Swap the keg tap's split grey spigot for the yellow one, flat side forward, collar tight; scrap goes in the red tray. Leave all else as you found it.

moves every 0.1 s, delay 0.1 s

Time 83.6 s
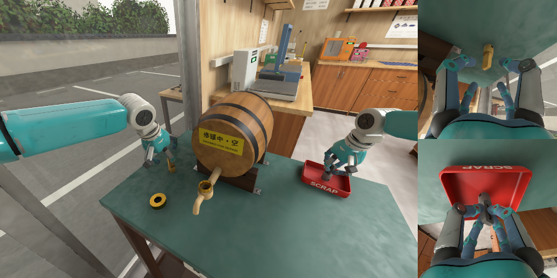C533 R609601349500598521479479596014t500484622i509500623m500512622r491500623e602520272 L463589357510592538431534436057t500535622i535500623m500464623r464500623e416527279 E502534

R499501501t499514493i476499484m496482490r517499490
Rt499511494i480499487m498485492r514499492 Lt500498500i497500500m500502500r503500500
Rt500504498i492500496m499494497r506500497 L500506504500501500500t500496500i496500500m500504500r504500500
R499501501500499500500t500499500i501500500m500501500r499500500 L501511507500502501500i496500500r504500500
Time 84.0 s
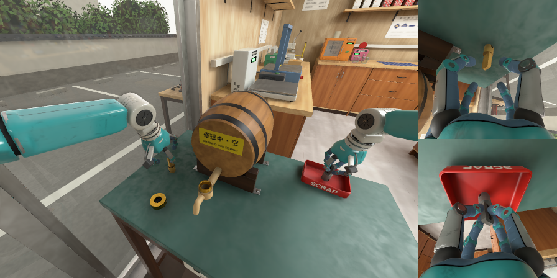C533 R609601349500598521479479596015t500483622i509500623m500512622r491500623e602520272 L463590357510592538431534436056t500534622i534500623m500465623r465500623e417527280 E502534

Rt500498500i502500500m500502500r498500500 L503517510t500496500i496500500m500504500r504500500
R500501501t500497500i503500500m500503500r497500500 L503521511500501500500t500497501i496500501m500504501r504500501
R500494499t500496500i503500500m500504500r496500500 L502522509t500497501i496500501m500504501r504500501
R499483496500501500500t500489500i517500499m500512500r484500500 L501519508t500497500i497500500m500504500r504500500
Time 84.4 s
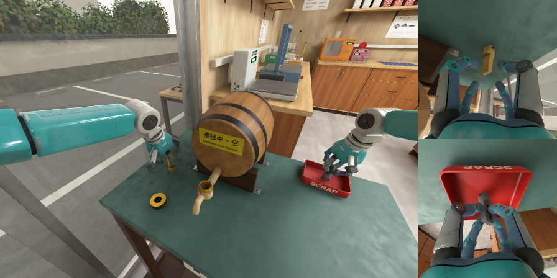C533 R609600349500598522478479595022t500480622i513500624m500515622r488500623e603520271 L465598361510592537429533438046t500529623i529500624m500470623r470500624e425526282 E502534

R498473489500501499500t500492500i515500499 L500514506t500496499i494500498m500506498r506500498
R496468482501500499500t500496500i512500499 L500510504t500498500i499500500m500502500r502500500
R492472472502500498500i505500500m500505501 Lt500496499i493500498m500506498r507500498
R488478464503500497500t500501501 Lt500501501i501500501m500499501r499500501
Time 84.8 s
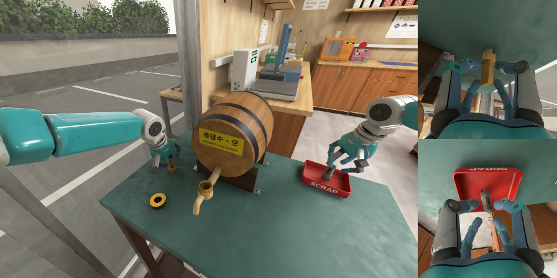C533 R608588341502597523479478595039t500473623i526500623m500525623r474500623e618519260 L465602363510592538429533438038t500526623i525500623m500474622r475500623e431525283 E502534

R486482460504500497500 L499502501
R486484461504500497500 Li503500501r497500501
R487487465504500498500 L500502501
R488490471503500498500
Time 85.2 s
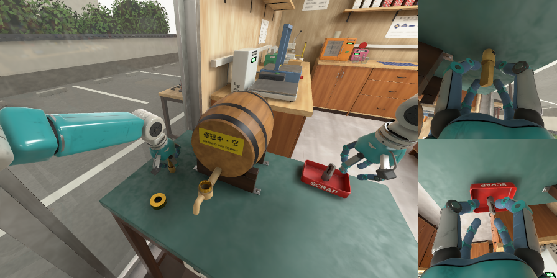C533 R603581326507596529478473594040t500473623i527500623m500527623r473500623e629518245 L465602363510592538429533438040t500527623i526500623m500474623r474500623e431525283 E502534

R491494480502500498500
R494496487
R496498493501500500500
hold
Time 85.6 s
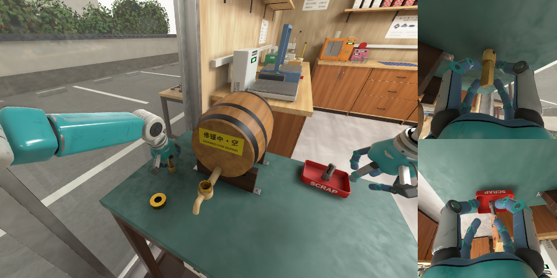C533 R600578318509594532478471593040t500473623i527500623m500527623r473500623e632518239 L465602363510592538429533438040t500527623i526500623m500473623r474500623e431525283 E502534

hold
hold
hold
hold
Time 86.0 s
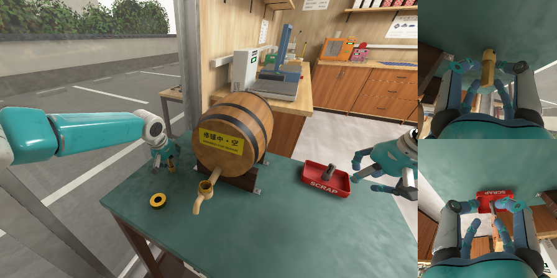C533 R600578318509594532478470593040t500473623i527500623m500527623r473500623e632518239 L465602363510592538429533438040t500527623i526500623m500473623r474500623e431525283 E502534

Lt500494500i495500500m500505500r505500500
hold
Lt500494500i494500500m500505500r505500500
Lt500494500i494500500m500505500r506500500
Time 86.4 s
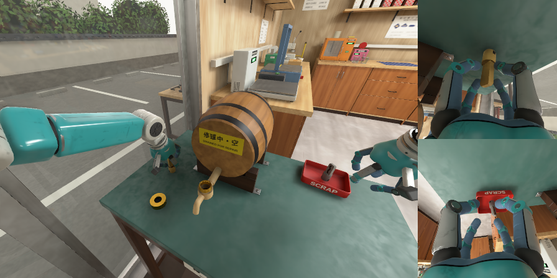C533 R600578318509594532478470593040t500473623i527500623m500527623r473500623e632518239 L465602363510592538429533438032t500522624i523500623m500477623r477500623e431525283 E502534

Lt500494500i494500500m500505500r506500500
Lt500494500i494500500m500505500r506500500
Lt500494500i494500500m500505500r506500500
Lt500494500i494500500m500505500r506500500
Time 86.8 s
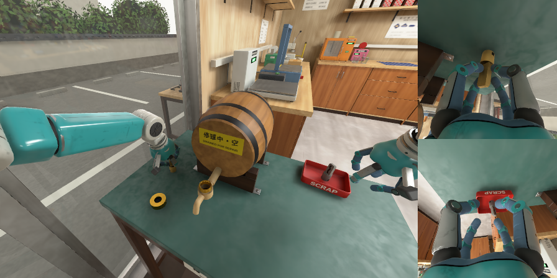C533 R600578318509594532478470593040t500473623i527500623m500527623r473500623e632518239 L465602363510592538429533438021t500516624i517500624m500482623r483500624e431525283 E502534

Lt500499499i496500499m500501499r506500499
Li499500499m500501499r506500499
Lr506500500
Lr505500500
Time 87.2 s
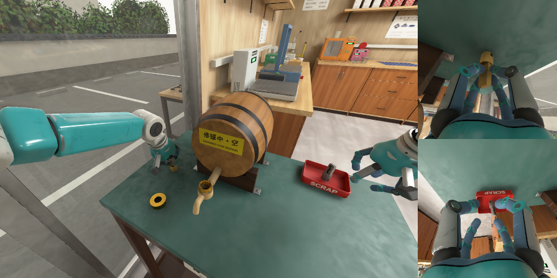C533 R600578318509594532478470593040t500473623i527500623m500527623r473500623e632518239 L465602363510592538429533438019t500515624i514500624m500482623r490500623e431525283 E502534

Lr505500500
Li499500500r505500500
Lt500493497i490500496m500510496r509500495
Lt500487493i481500489m500519490r517500488
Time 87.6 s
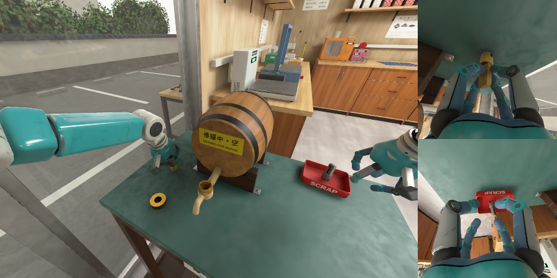C533 R600578318509594532478470593040t500473623i527500623m500527623r473500623e632518239 L465602363510592538429533438019t500515623i515500624m500482623r493500624e431525283 E502534

Lt500483490i475500484m500525485r522500482
Lt500486492i479500487m500520489r519500486
L499501501t500490495i484500491m500515492r514500490
L499498501
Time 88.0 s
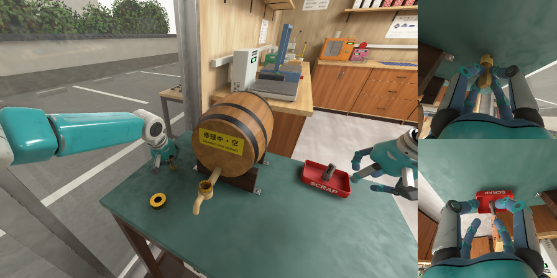C533 R600578318509594532478470593040t500473623i527500623m500527623r473500623e632518239 L465602363510592538429533438015t500513622i513500623m500485622r495500622e431525283 E502534

L499494501
L499489501t500489494
L499483500500502501500
L500473497500506502500
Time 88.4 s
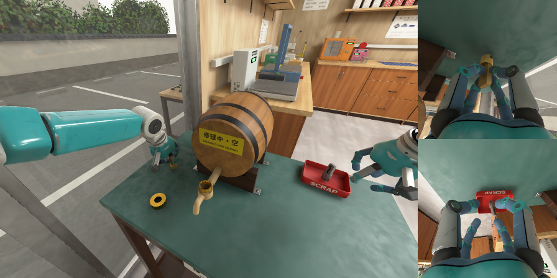C533 R600578318509594532478470593040t500473623i527500623m500527623r473500623e632518239 L465597363510592538429533438015t500513622i513500623m500485622r494500622e426525283 E502534

L500466488499511503500
L501464475498516504500
L503466464498522506500i482500490m501516492r516500490
R499501501 L507470457498525507500t500487493i480500488m501518490r518500488
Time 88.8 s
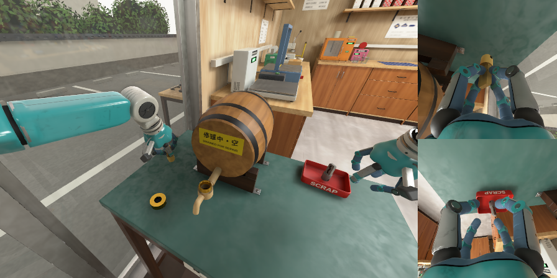C533 R600578318509594532478470593040t500473623i527500623m500527623r473500623e632518239 L465582355511593535417528452015t500513622i513500623m500485622r494500622e412524281 E502534

L514476456497526506500t500485491i478500486m501520488r520500486
L522479461496527505500i477500485m501521487r521500485e490489505
L529480466495528504500m501521488
L535481470494528503500t500485491m501521488
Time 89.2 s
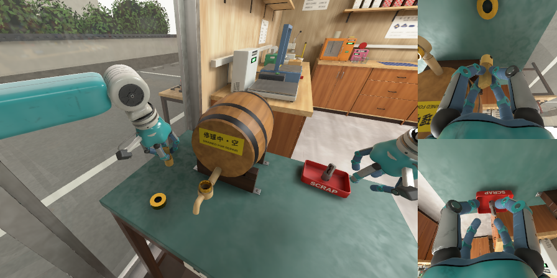C533 R600578318509594532478470593040t500473623i527500623m500527623r473500623e632518240 L473571337514596526402518487014t500513622i513500622m500485622r495500622e406521282 E502534

L540484473494527502500t500487493i480501488m501518490r518501488
L542487476494527501500t500490495i484501491m501514493r514501491
L538492479494525500500i484501491m501514493r514501491
L530499483495522499500t500489494i484501491m501514493r514501491
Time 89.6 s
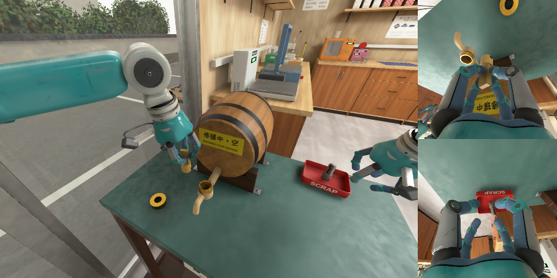C533 R600578318509594532478470593040t500473623i527500623m500527623r473500623e632518239 L490565324519598511405516526015t500513622i513500623m500485622r494500622e416517287 E502534

L521506488497517498500i484501491m501514493r514501491
L512512494498511498500
L505512498499507499500
hold
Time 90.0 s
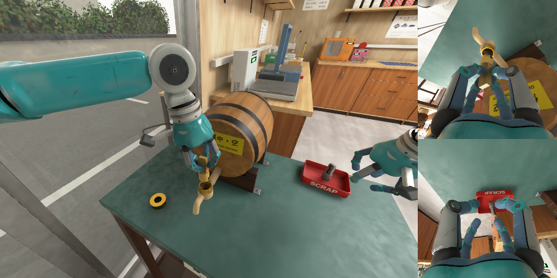C533 R600578318509594532478470593040t500473623i527500623m500527623r473500623e632518239 L498567319522598502413519546015t500513622i513500623m500485622r494500622e421518287 E502534

hold
hold
L499503502
L500505502499499501500i483501490m501514493r514501491
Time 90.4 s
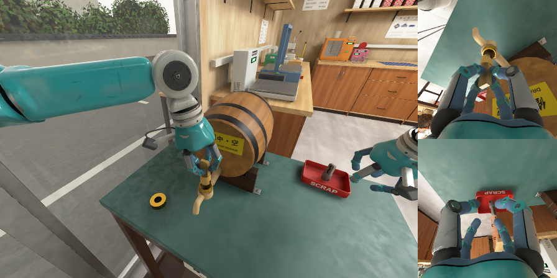C533 R600578318509594532478470593040t500473623i527500623m500527623r473500623e632518239 L498568319522598501414519547015t500513622i513500623m500485622r494500622e421518287 E502534

L500506503498498502500
L500506503
L499506503499499502500
L499506503498499502500
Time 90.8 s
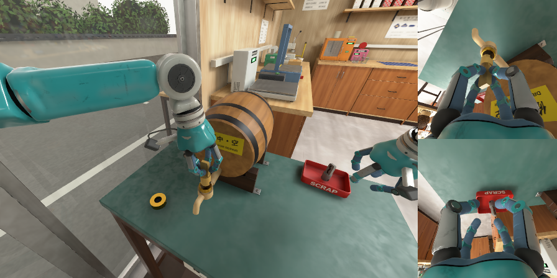C533 R600578318509594532478470593040t500473623i527500623m500527623r473500623e632518239 L498570320520598500413518545015t500513622i513500623m500485622r494500622e423518288 E502534

L499506503499499502500
L499507502
L500507501
L499508500
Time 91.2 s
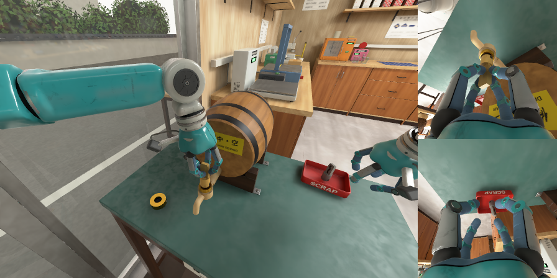C533 R600578318509594532478470593040t500473623i527500623m500527623r473500623e632518239 L498572320517598499412516544015t500513622i513500623m500485622r494500622e425518288 E502534

L499508501i483501490m501514493r514501491
L499507501i483501490m501514493r514501491
L499507501i483501490m501514493r514501491
L499507501i483501490m501514493r514501491
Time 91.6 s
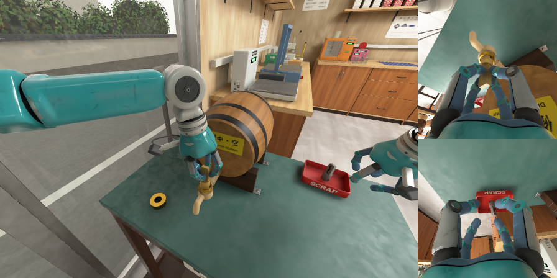C533 R600578318509594532478470593040t500473623i527500623m500527623r473500623e632518239 L498574320517598499412516544015t500513622i513500623m500485622r494500622e425519287 E502534

L499507501i483501490m501514493r514501491
L499507501i483501490m501514493r514501491
L499507501i483501490m501514493r514501491
L499507501i483502490m501514493r514502491
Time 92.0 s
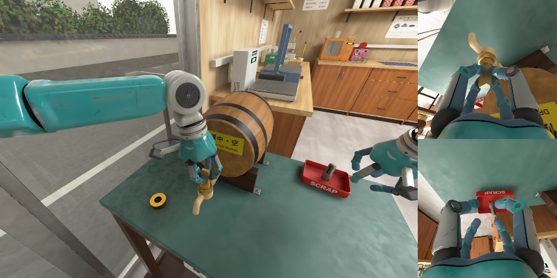C533 R600578318509594532478470593040t500473623i527500623m500527623r473500623e632518239 L498577320517598499412516544015t500513622i513500623m500485622r494500622e425520286 E502534

L499508501i483502490m501514493r514502491
L500508501i483502490m501514493r514502491
L500507501i483502490m501514493r514502491
L499507501i483502490m501514493r514502491
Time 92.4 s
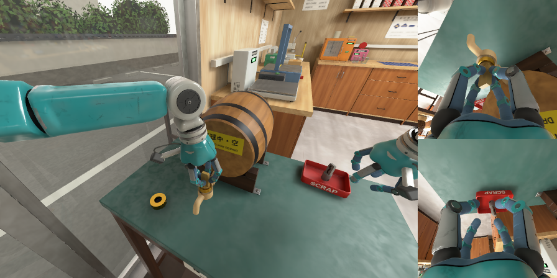C533 R600578318509594532478470593040t500473623i527500623m500527623r473500623e632518239 L499579320517598499412516544015t500513622i513500622m500485622r494500622e426521286 E502534

L499501501t500488493i482502489m501515492r515502490
Lt500487493i481502489m501516492r516502490
Li481502489m501517492r516502490
L499502501i481502489m501516492r516502490
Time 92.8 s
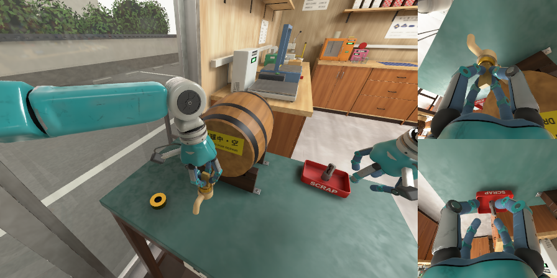C533 R600578318509594532478470593040t500473623i527500623m500527623r473500623e632518239 L498579320517598499412516544015t500513622i513500622m500485622r494500622e426521286 E502534

Li481502489m501517492r516502490
Li481502488m501517491r516502489
Lt500491495i486501492m501512494r512501493
L499502502499499500500t500497499i496500498m500504499r504500498
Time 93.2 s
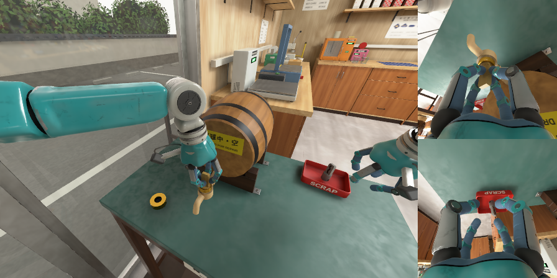C533 R600578318509594532478470593040t500473623i527500623m500527623r473500623e632518239 L498579320517598499412516544015t500513622i513500622m500485622r494500622e426521286 E502534

Lt500501500i501500500m500499500r499500500
L499502501t500502500i502500500m500498500r498500500
L499500501t500503500i503500500m500497500r497500500
L497490501t500504500i504500500m500496500r495500500
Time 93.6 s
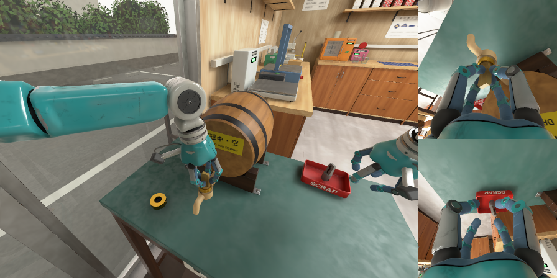C533 R600578318509594532478470593040t500473623i527500623m500527623r473500623e632518239 L498579320517598499411516543019t500515623i515500623m500483623r492500623e426521286 E502534

L494479502500499500500t500514500i513500500m500487500r480500500
L487471502500493500500t500521500i520500500m500479500r473500500
L481471503500485501500i519500500m500482500r475500500
L474482505500476502500t500511500m500490500
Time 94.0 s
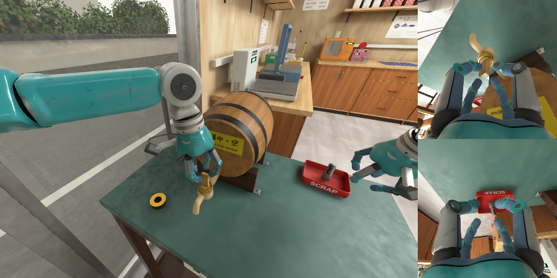C533 R600578318509594532478470593040t500473623i527500623m500527623r473500623e632518239 L495569321517599500408516536049t500531623i528500623m500469623r474500623e420517287 E502534

L471497506500469502500r492500500
L470504506500465501500m500499500
L470507506501465500500
L471509506501466500500
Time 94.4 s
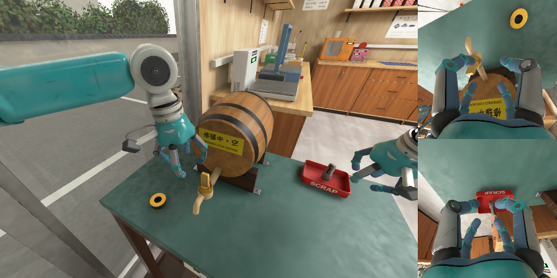C533 R600578318509594532478470593040t500473623i527500623m500527623r473500623e632518239 L483567323513599508401514492062t500538623i537500623m500463623r463500623e411520283 E502534

L471512506500465500500
L472516506500465499500
L473521506499465499500
L475529506496466500500
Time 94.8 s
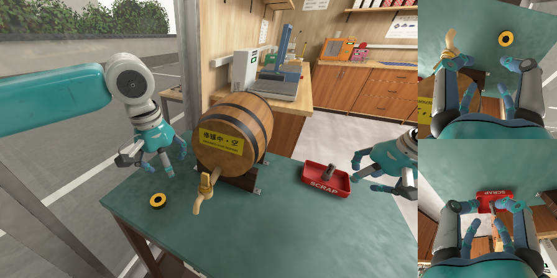C533 R600578318509594532478470593040t500473623i527500623m500527623r473500623e632518239 L471572325508599514419515444062t500538623i537500623m500462623r463500623e405526277 E502534

L478538506493468500500
L484545505491473501500
L489549503491479502500
L493544502493486502500
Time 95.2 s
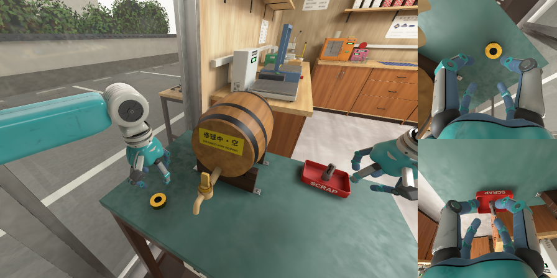C533 R600578318509594532478470593040t500473623i527500623m500527623r473500623e632518239 L462588327502600506451506413062t500538623i537500623m500462623r463500623e410532273 E502534

L495536502496491501500
L497527502
L498519501499498500500
L499510501
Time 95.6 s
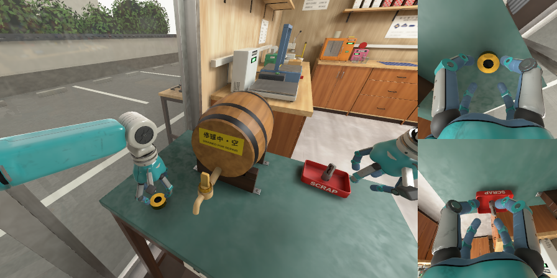C533 R600578318509594532478470593040t500473623i527500623m500527623r473500623e632518239 L460603327500600500462500408062t500538623i537500623m500462623r463500623e415534273 E502534

L500504501500500500500
hold
hold
L499504500
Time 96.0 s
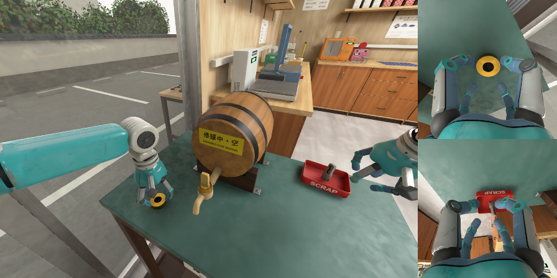C533 R600578318509594532478470593040t500473623i527500623m500527623r473500623e632518239 L461604327500600500462500408062t500538623i537500623m500462623r463500623e416534273 E502534

L499508500
L499512500
L499515500
L499515500
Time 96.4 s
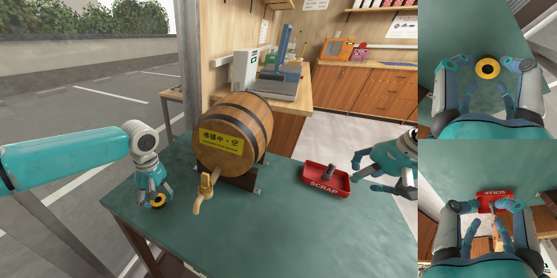C533 R600578318509594532478470593040t500473623i527500623m500527623r473500623e632518239 L461607327500600500462500408062t500538623i537500623m500462623r463500623e417535272 E502534

L500512501
L500509501
L499507501
L499505501
